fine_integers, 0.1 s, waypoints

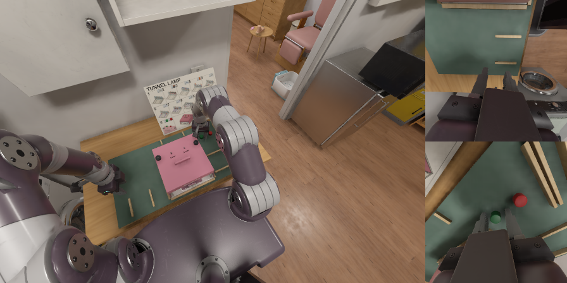R 527 -224 33, -1 0 -100, -51 -86 0, 39. L 350 210 177, 1 1 -100, -98 17 -1, 36. Base. Camera 5 -32 830, 48 -25 -84, -45 -89 0
52728,-22353,3270,-30288,8277,106,3912,34981,21046,17656,-20124,23984,28,3612,0,0,0

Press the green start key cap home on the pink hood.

52779,-22350,3343,-30222,8260,109,12,35037,21112,17685,-20127,23987,28,3612,-6,6,0
